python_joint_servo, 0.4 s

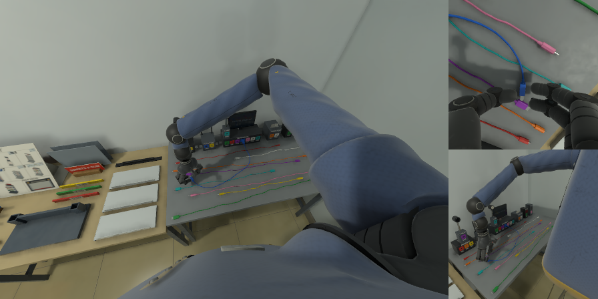R joints 87 10 -117 105 -64 -11 68, 608 81 825, 3 1 -100, -44 90 -1, 22, tips 0 -23 159, 15 22 160, -15 22 160. Torso joints 811. Base. Head -12 50. Camera 133 -19 1622, 62 -13 -77, -21 -98 0
arm.servo_j([1.524, 0.178, -2.040, 1.836, -1.117, -0.199, 1.179])
arm.gripper.move(0.022)
arm.move_thumb(0.000, -0.023, 0.159)
arm.move_index(0.015, 0.022, 0.160)
arm.move_middle(-0.015, 0.022, 0.160)
torso.move(0.811)
base.move(0.000, 0.000, 0.000)
head.move(-0.210, 0.874)

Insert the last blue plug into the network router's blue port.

arm.servo_j([1.506, 0.178, -2.047, 1.817, -1.110, -0.190, 1.152])
